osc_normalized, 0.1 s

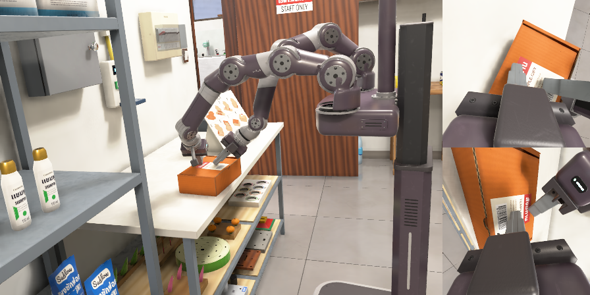R 542 100 873, 73 22 -65, 62 18 76, 0. L 614 105 874, 20 -64 -74, -96 -29 -1, 0. Base. Camera -172 1415 1339, 45 -85 -27, -89 -44 -9

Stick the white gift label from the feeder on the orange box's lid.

[-0.039, 0.000, -0.013, 0.000, 0.000, 0.000, 1.00, 0.000, 0.000, 0.000, 0.000, 0.000, 0.000, 1.00, 0.000, 0.000, 0.000]
